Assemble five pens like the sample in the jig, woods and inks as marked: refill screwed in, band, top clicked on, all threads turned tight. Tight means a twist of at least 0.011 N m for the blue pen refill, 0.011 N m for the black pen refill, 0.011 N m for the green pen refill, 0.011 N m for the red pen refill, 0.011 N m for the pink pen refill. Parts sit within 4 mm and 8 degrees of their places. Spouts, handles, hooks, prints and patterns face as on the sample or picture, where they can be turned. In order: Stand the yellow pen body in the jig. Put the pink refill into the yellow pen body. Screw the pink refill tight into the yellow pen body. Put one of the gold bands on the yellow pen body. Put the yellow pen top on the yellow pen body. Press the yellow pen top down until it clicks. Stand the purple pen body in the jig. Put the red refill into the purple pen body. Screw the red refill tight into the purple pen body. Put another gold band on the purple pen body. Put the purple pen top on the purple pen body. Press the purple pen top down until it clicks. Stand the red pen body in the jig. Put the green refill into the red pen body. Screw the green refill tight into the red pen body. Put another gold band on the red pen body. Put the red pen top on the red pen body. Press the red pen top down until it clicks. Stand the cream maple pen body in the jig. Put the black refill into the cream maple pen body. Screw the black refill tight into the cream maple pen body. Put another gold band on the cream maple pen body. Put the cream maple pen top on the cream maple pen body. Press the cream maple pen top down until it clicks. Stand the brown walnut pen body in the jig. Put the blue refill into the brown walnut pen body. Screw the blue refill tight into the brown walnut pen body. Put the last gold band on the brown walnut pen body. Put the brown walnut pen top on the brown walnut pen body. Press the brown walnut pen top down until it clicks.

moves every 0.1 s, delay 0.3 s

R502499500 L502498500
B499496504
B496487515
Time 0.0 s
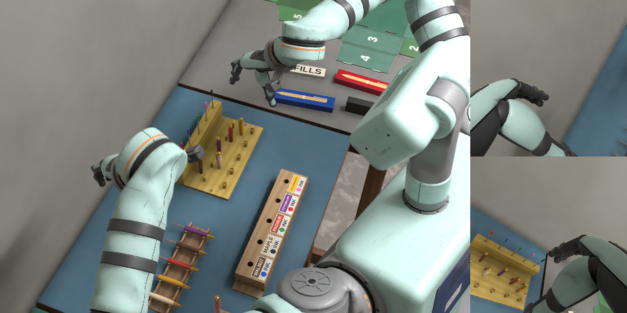C552 R510725463500600500425500566081t513490603i518589604m503590605e586680496 L460706388501600500575500434081t513510603i518411604m503410605e469693305

R503498501 L503498501 B492475530
B489463544
B486453555
B484446563
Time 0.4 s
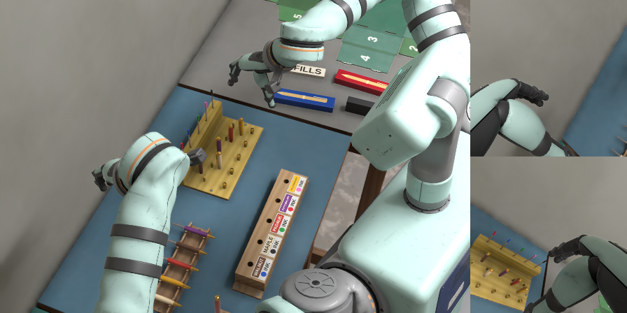C552 R510725463501600500422501563081t513490603i518589604m503590605e586680498 L461707385501600500578499437081t513510603i518411604m503410605e473693304

B484442568
B484441569
B484443567
B485448562
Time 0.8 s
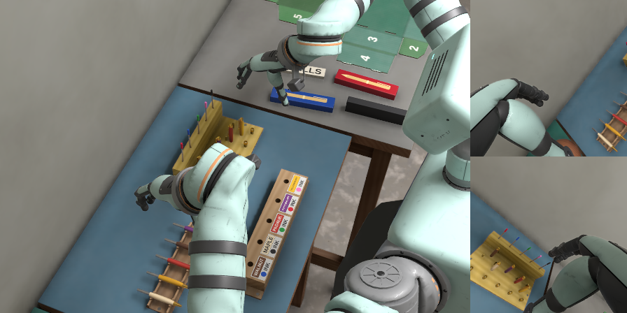C552 R516725462500600500413500549081t513490603i518589604m503590605e584680508 L482706377501600500587500451081t513510603i518411604m503410605e502693299

B488456553
B490465541
B493477527
B496490513
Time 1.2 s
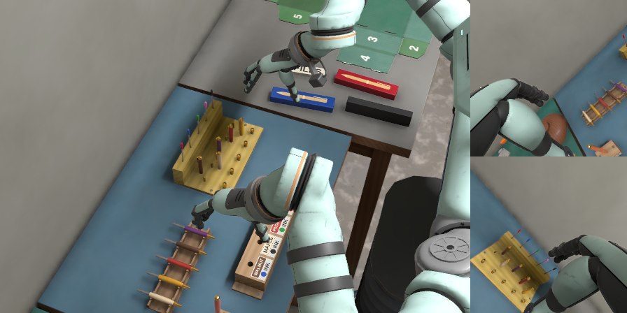C552 R520725462500600500405500530081t513490603i518589604m503590605e577680520 L504706372501600501595500470081t513510603i518411604m503410605e541694299

hold
hold
hold
hold
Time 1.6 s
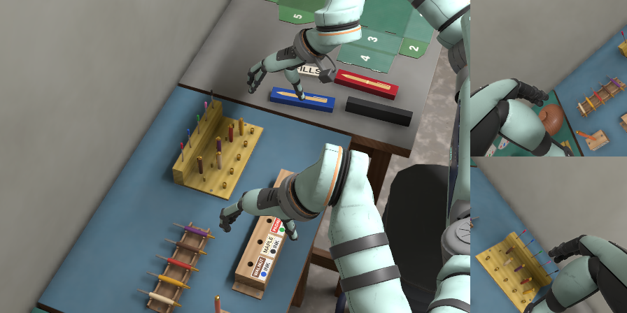C552 R522725462500600500403500523081t513490603i518589604m503590605e573680525 L512706372500600500597500477081t513510603i518411604m503410605e558694302

hold
hold
hold
hold
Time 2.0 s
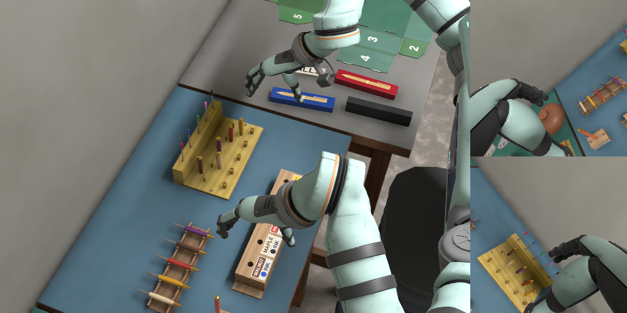C552 R521725461500600500403500523081t513490603i518589604m503590605e574680525 L511706370501600501597500477081t513510603i518411604m503410605e558693302

hold
hold
R501503501e501499499 L501503501e501500500
R501510501e502499498 L501509502e503504500
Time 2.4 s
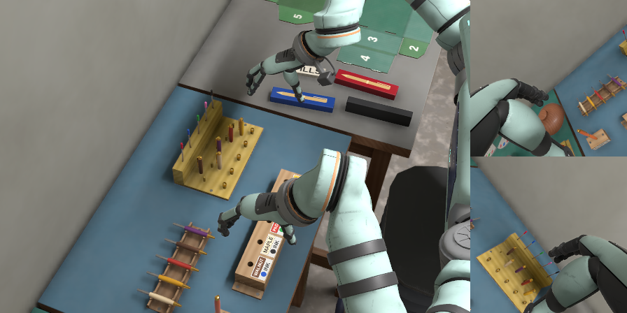C552 R521725461500600500403500524081t513490603i518589604m503590605e574680525 L511706371501600501597499476081t513510603i518411604m503410605e558693302

R501513501e502502498 L501512501e501509500
R501508501e502502499 L501508500e500509500
R502499501e503497499 L502500500
R503497500e502497500
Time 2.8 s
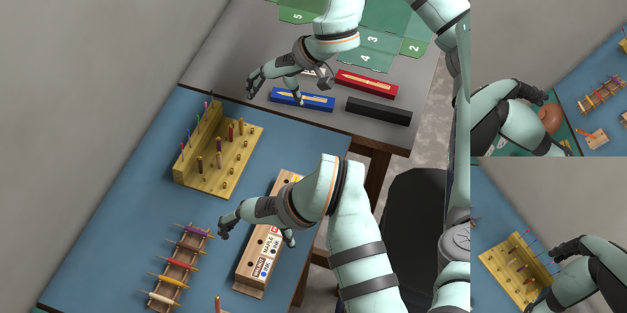C552 R521729461500600500403500523081t513490603i518589604m503590605e574679524 L511709371501600500597499477081t513510603i518411604m503410605e559694301

hold
hold
hold
hold
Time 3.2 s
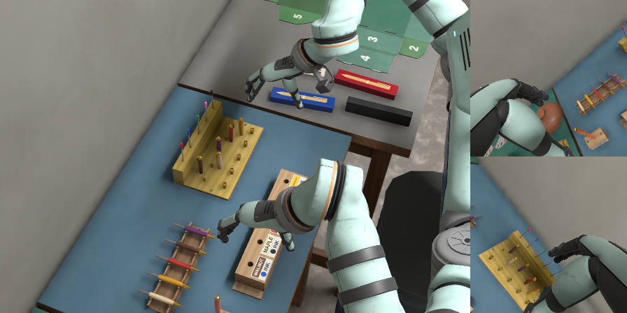C552 R521729461500600500403500524081t513490603i518589604m503590605e575679524 L511711371501600501597500477081t513510603i518411604m503410605e560696301

Ri499500500m500492500
Ri497500500m500471494
Ri496500500m501453476
Ri496500500m502458464
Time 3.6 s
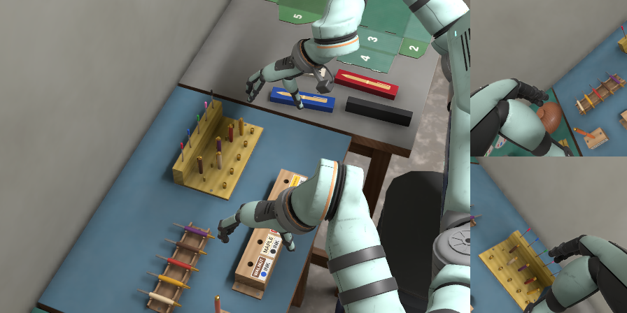C552 R521730461500600500403500523081t513490603i518589604m503589605e575679524 L511711371501600501597499476081t513510603i518411604m503410605e559696301

Rm502476467
hold
Rm500498493
Rm500500495
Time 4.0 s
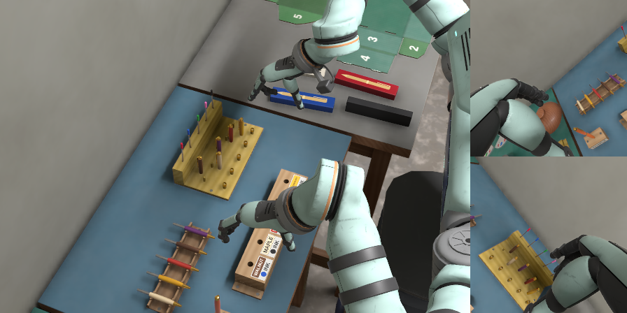C552 R521730461500600500403500523062t513490603i514589604m505540577e575679524 L511711371501600501597500477081t513510603i518411604m503410605e559696301

hold
R503500500499501499500
R504502497496502497500
R506504494492503495500e498504501
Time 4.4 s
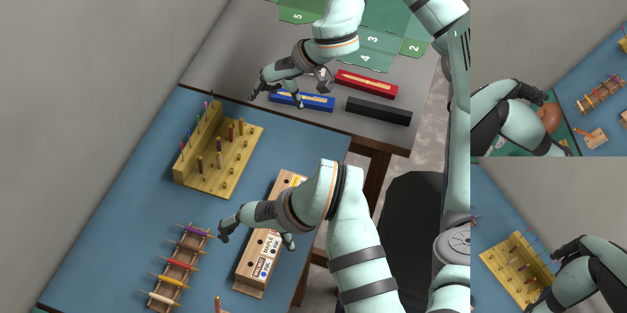C552 R521730461500600500403500523060t513489603i513588604m505537564e575679524 L511711371501600501597500476081t513510603i518411604m503410605e559696301

R509507491489504493500e499504502
R512508487485506490500e498506503
R515508483482509487500e497509505
R517507480479511484500e497509504
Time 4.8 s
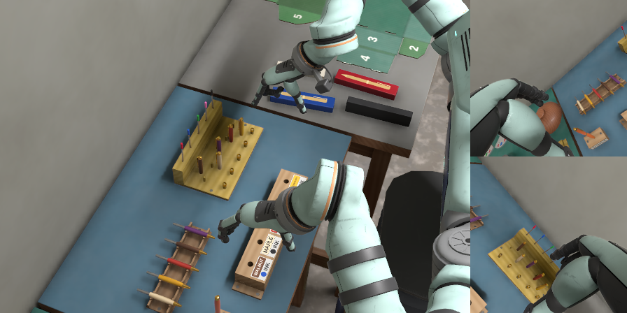C552 R523731459506599492404508527060t513489603i513588604m505537563e575680524 L511711371501600501597500477081t513510603i518411604m503410605e559696301

R519506477476514481500e497511505
R520501474473517478500e497514507
R521496472471520474500e496517507
R519490471470523470500e496518507
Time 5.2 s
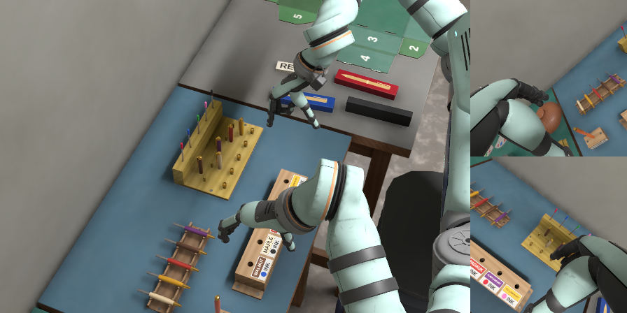C552 R530735449523589462414537534060t513489603i513588604m505537563e574683526 L511711371501600501597500477081t513510603i518411604m503410605e559696301

R516483471469525465500e497517507
R511475472468528461500e498517507
R505468475468530457500e499519508
R497464481469531452500e498522508
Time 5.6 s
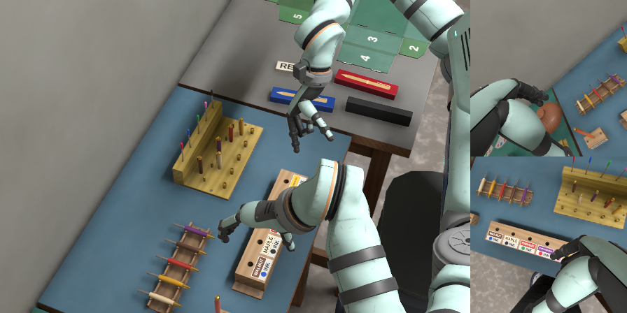C552 R539732435534550420451581531060t513489603i513588604m505537563e572689528 L511711371501600501597500477081t513510603i518411604m503410605e559696301

R487461488470531447500e498524508
R478461496470530442500e500524509
R468463504469530439500e501525509
R460467513469529438500e502523508
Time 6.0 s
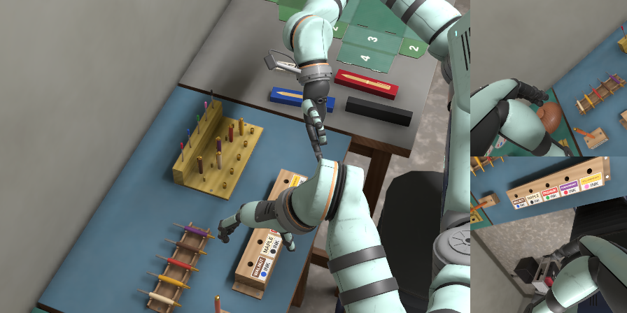C552 R538716424504492400523597493060t513489603i513587604m505537563e572696531 L511711371501600501597500477081t513510603i518411604m503410605e559696301

R453473521469528439500e503522508
R448480529469528442500e503522507
R446489536470530445500e503521506
R448500541474532449500
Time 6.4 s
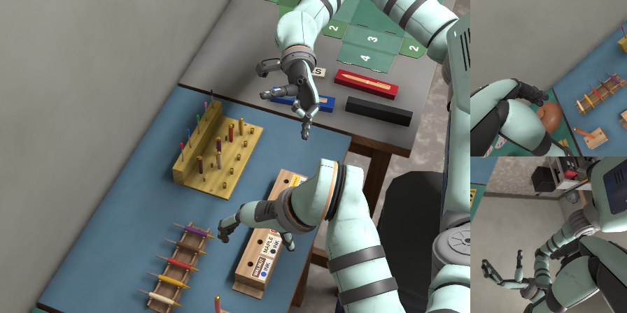C552 R520700427442477422572530438060t513489603i513587604m505537563e572705535 L511711371501600501597500477081t513510603i518411604m503410605e559696301

R457510543480531453500
R469518542485529457500e503512503
R481525539489526460500e502514503
R494530536493522462500e503510503
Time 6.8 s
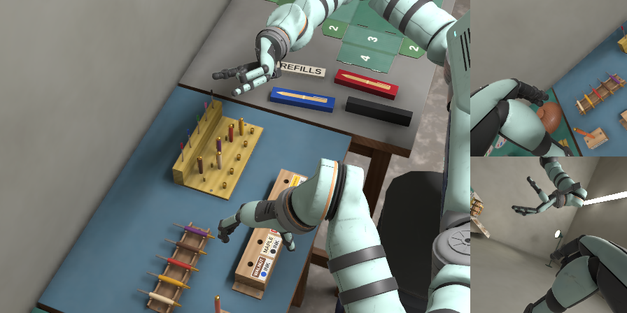C552 R496700444410517460528452417060t513489603i513587604m505537563e574712537 L511711371501600501597500477081t513510603i518411604m503410605e559696301

R504531532495518463500e502509502
R512530527496515465500e502508502
R519529523498512468500e502508502
R523524520500509471500e502505501
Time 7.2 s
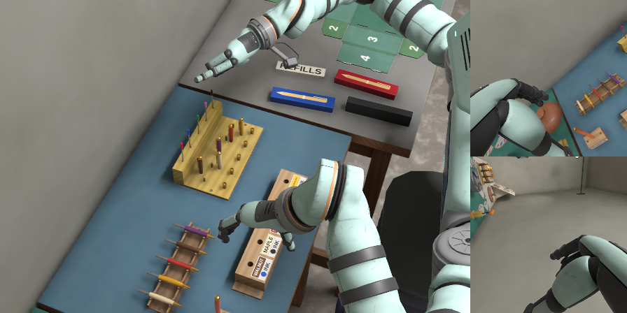C552 R489713462426565486464443426060t513489603i513587604m505537563e575716539 L511711371501600501597500476081t513510603i518411604m503410605e559696301

R525520517502507473500e501504501
R526516514502505477500e500503500
R525512512502503480500e501504501
R522508511503501483500e500503500
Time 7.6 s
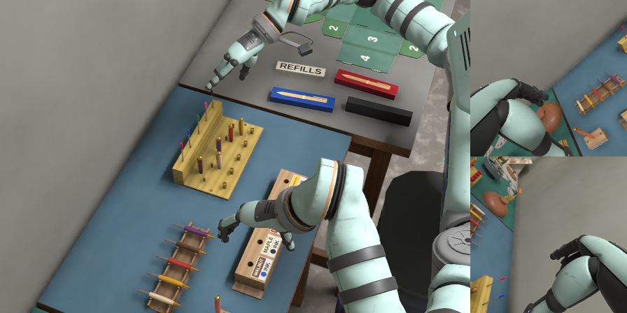C552 R498727472462592493431467436060t513489603i513587604m505537563e577720540 L511711371501600501597500476081t513510603i518411604m503410605e559696301

R519506509503500486500e500503500
R516504507502500490500e500502500
R513502506502500493500e500502500
R509501504502500495500e499501499
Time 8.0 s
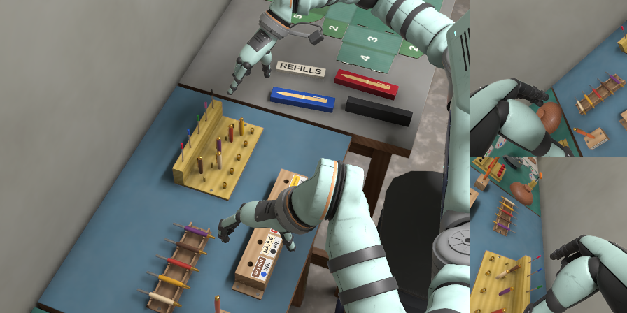C552 R509733477490599498422490438060t513489603i513587604m505537563e578721541 L511711371501600501597500477081t513510603i518411604m503410605e559696301

hold
hold
hold
hold
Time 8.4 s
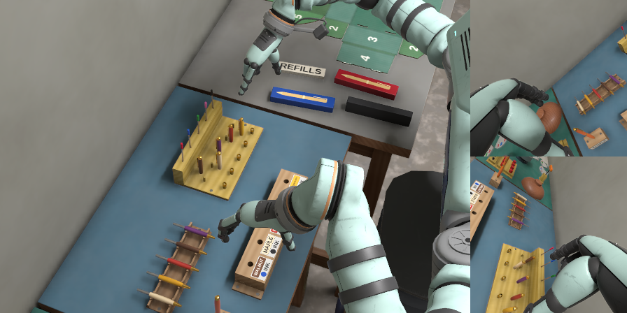C552 R514734479500600500421500438060t513489603i513587604m505537563e578722541 L511711371501600501597500476081t513510603i518411604m503410605e559696301

hold
hold
R503497500
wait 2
R501498501
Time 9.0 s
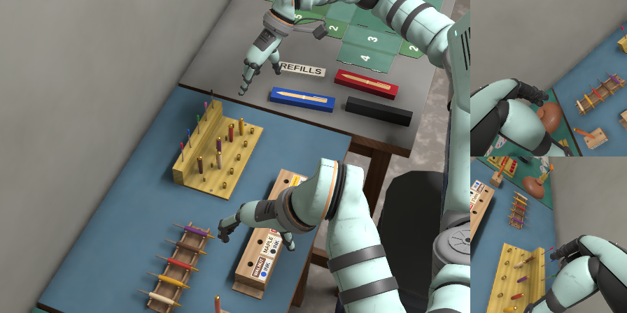C552 R514734479500600500421500438060t513489603i513587604m505537563e578722541 L511711371501600501597500476081t513510603i518411604m503410605e559696301

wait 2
Li499500500m500504500
Li498500500m500524497
Li496500500m501545480
Li496500500m501545466
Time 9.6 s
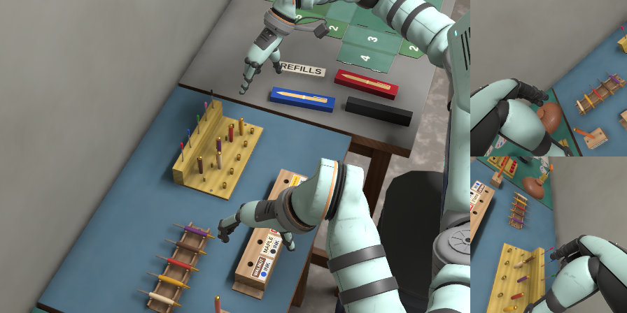C552 R514734480500600500421500438060t513489603i513587604m505537563e579721541 L511711371501600501597500477081t513510603i518411604m503411605e559696301

Lm501528462
Lm501510476
hold
Lm500501496
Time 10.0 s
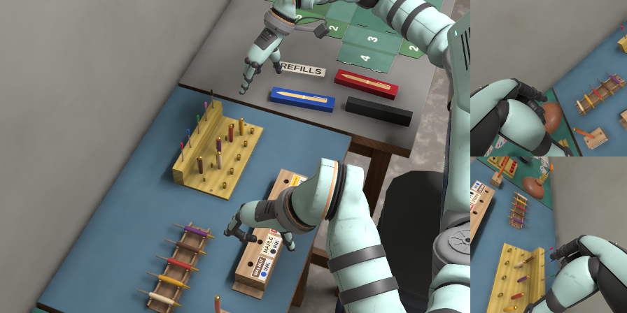C552 R515734480500600500421500438060t513489603i513587604m505537563e579721541 L511711371501600501597500477063t513510603i514411604m504458580e559696301

Rt500502501i500498501 Lt500498501i500502501
Rt500507501i500493499 L497501503500496500500t500493501i500507499
Rt500510498i500488493 L492504506499492500500t500490498i500512494
Rt500512494i500487489 L487507509499489500500t500488494i500513489
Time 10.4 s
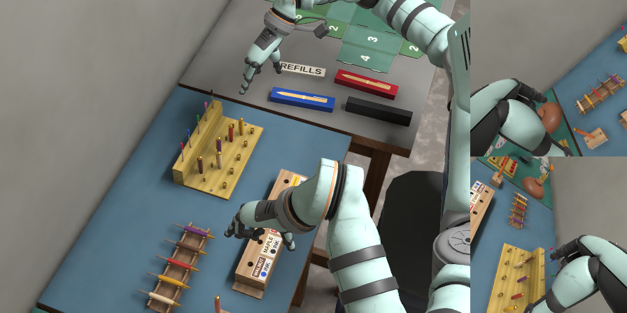C552 R515734480500600500421500438060t513489603i513587604m505537563e579721541 L511711371501600501597500477060t513510603i513412604m505463563e559696301

Ri500489488 L483509512499486500500i500511488
Ri500491492 L479510514498483500500i500509492
Rt497498492i500497496 L477512516498481500500t497502492i500503496
Ri500498499 L476513517498480501500i500502499
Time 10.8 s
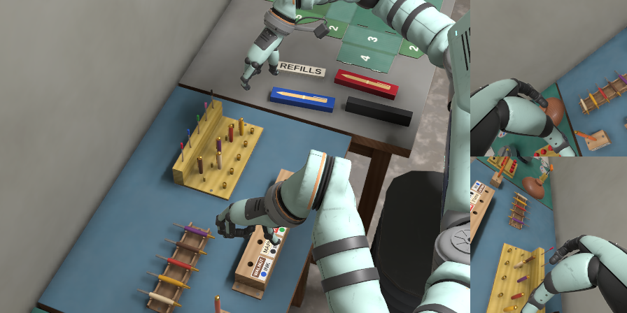C552 R515734479500600500421500438039t513503602i513572597m505537563e579721541 L506714374501600500599499490039t513497602i513428597m505464562e553697304

Rt499499488i500499500 L476513517498479501500t499501488i500501500
Rt499506492 L475513516498479500500t499494492i500502500
Rt500505500i501494499m500500499 L475513516498479500500t500495500i501506499m500500499
Rt499499499i500499500m500499500 L475514516498480501500t499501500i500501500m500499500
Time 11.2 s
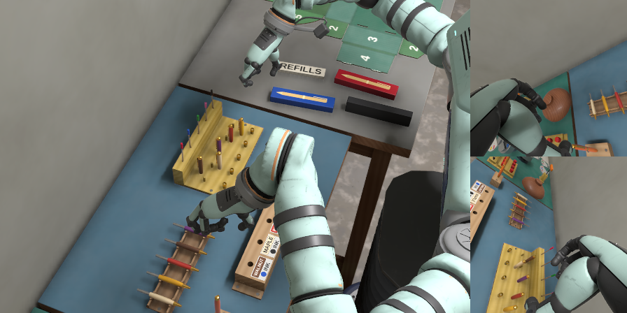C552 R514734480500600500421500438033t513507597i513566591m505537563e579721541 L495720380502600497598498519032t514493597i513433591m505464562e540697316

Rt500502498i500501500 L476513516498481501500t500498498e484492536
Rt500500497 L479511514499482500500t500500496m500500501e489488534
Rt501503498 L483509512499484500500t500498497e492489531
Rt500503499i500498500m500501500 L487507509499488501500t500497499i500501500e494493525
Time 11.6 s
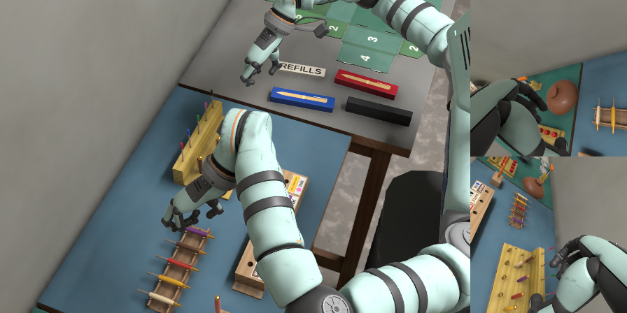C552 R514734480500600500421500438027t513510593i514563591m505536562e579721541 L484726388504600494587499549027t513490594i514437591m505463562e530694330

Rt500502499i500500501 L491505506500492501500t500498500i500499500
Ri500501500 L495502503500495500500
Ri500501500 Li500499500
hold
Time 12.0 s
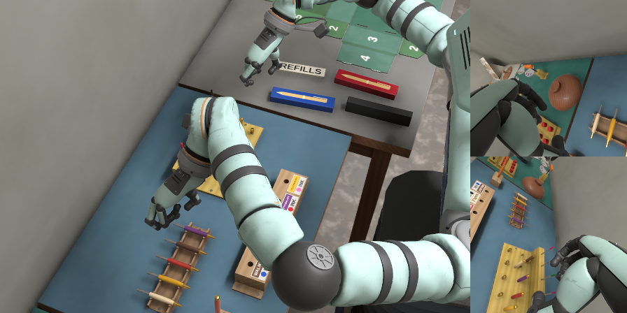C552 R515734480500600500421500438025t513513591i513564591m505536562e579721541 L476730393506600493575500567025t513487591i513436592m505463563e527689343

hold
hold
hold
L502498499
hold
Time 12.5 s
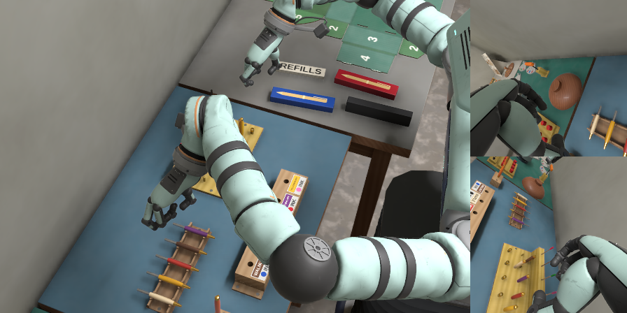C552 R515734480500600500421500438025t513513590i513565591m505537563e579721542 L475731393506600493572500569025t513487591i513435592m505463563e526688346

hold
R492504502t500501500i500498500 L499509499500495499500t500498500i500502500e498500508
R482510504t501507500i501492500 L496522498500489497500t501493500i501508500e496501515
R472515507t501511500i501489500 L492535498499484495500t501489500i501512500
R464519510500500500500i500495500 L489544497499480494500t501490500i500505500
R460522511i501495500 L491547497499481495500i501505500
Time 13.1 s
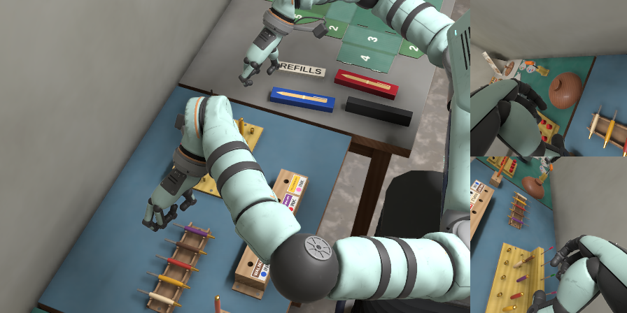C552 R513734480500600500421500438025t513514590i513565591m505537563e578722541 L475733393507600493570500571024t513486591i513435592m505463563e526688347

R460523510500500500500t500499499i501495498m500500499 L495545497499484496500t500501499i501505498m500500499
R465524509t499495500i500498500m500499500 L499540496500489497500t500506500i501502500
R472525507t500500501i500499500 L502536496500493498500t500501500i500501500
R484523504t501502501 L504532497t501498500e495525502
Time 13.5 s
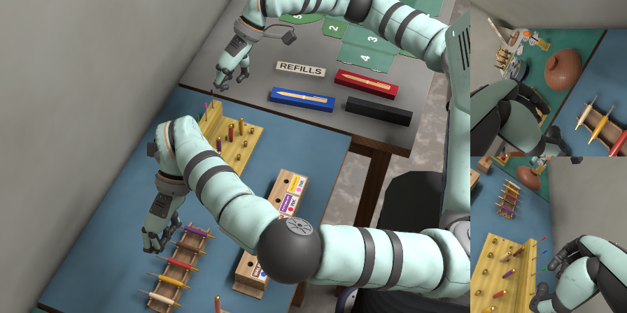C552 R498743484501600500422500438010t514524590i514557592m505537563e571728535 L471752392517598495548496587009t514476591i514444592m505464563e522694357

R495519502t501504500 L505528498500499500500m500500501
R500510500t501506497i501493497m500501499 L506524499t501495498i501506498m501500500
Rt501513494i502487494m500500497 L505520499t501488494i502513493m500500498
Rt500500501i500501501m500501500 L503510499t500499500i500501500m500499500
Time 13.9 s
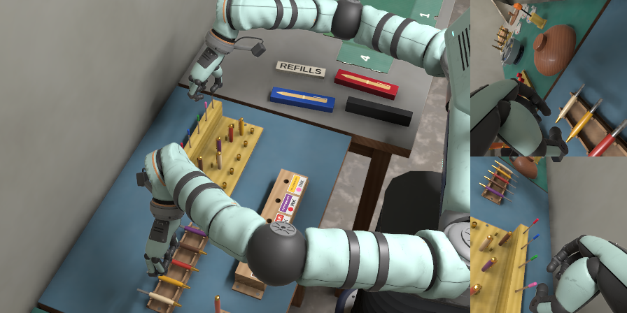C552 R485755487501600499422501438010t514523591i515554591m505536562e566734529 L470769391521598497537495593010t514477591i515446591m505464562e519704360

Rt500496502i499506503m500500501 Li499495503m500500501
L501499499
Li499496501
R501499500 L501499499
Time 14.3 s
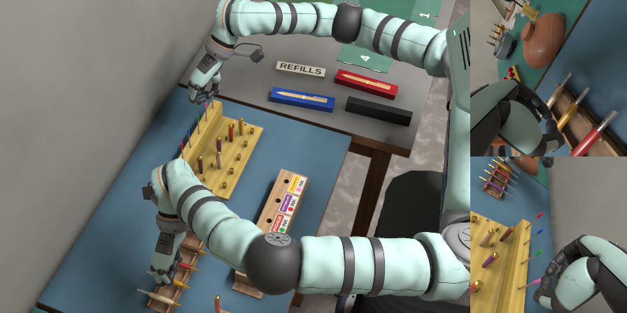C552 R485758487501600500422500438000t515532588i516546588m505536561e566736529 L472778390521598497537495593000t515469587i516455588m505464561e518709359

R501503500 L498504500
R501507500 L494509501
R501508500 L493511501
R502507500 L495511501
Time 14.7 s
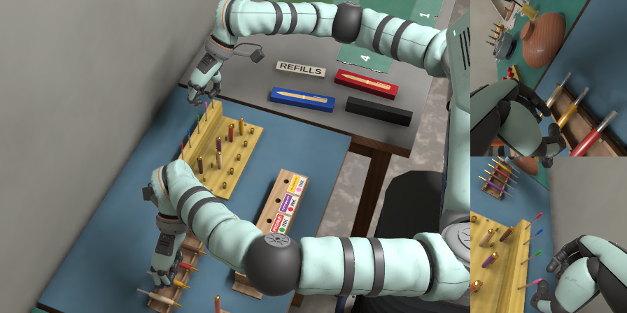C552 R484758488501600500422500438007t515525590i515554592m505536562e566736529 L472778390521598497537495593006t515474590i515447591m505464562e518710359

R502503499 L498506501
hold
hold
hold
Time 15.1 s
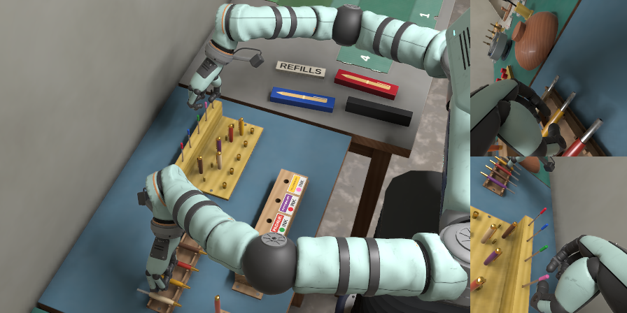C552 R485762488501600500422500438008t515525590i515554592m505536562e567738529 L469783391522598497537495593006t515474590i515447591m505464562e517714362

R501499500t500503500i500497500 Lt499497500i500502500
Rt500505500i501495500 Lt500495500i501505500
hold
Ri501495500 Li500505500
